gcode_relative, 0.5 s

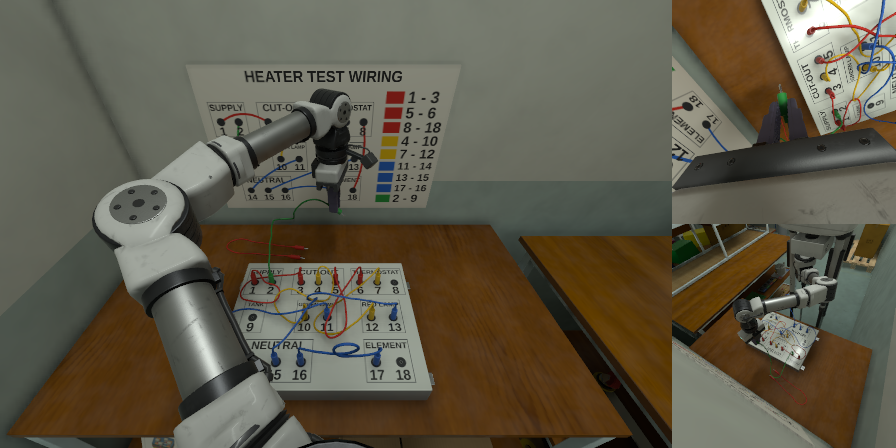R 803 4 227, 0 -4 -100, -97 23 -1, 12. Base. Head 0 39. Camera 256 0 615, 78 0 -63, 0 -100 0

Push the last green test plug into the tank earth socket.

G91 G1 X-99.1 Y88.4 Z-1.9 A23.8 B-5.3 C-1.6 S0.4
